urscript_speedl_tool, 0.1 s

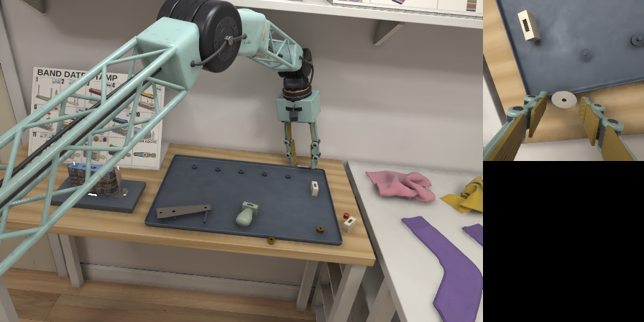R 261 608 1047, 25 97 1, -87 22 45, 60. Base. Camera 644, 4 52 86, 100 -8 0

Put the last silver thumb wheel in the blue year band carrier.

speedl(in_tool([0.000, 0.000, 0.000, 0.00, 0.00, 0.00]), a=5)
rq_move(204)
set_base([0.000, 0.000, 0.00])
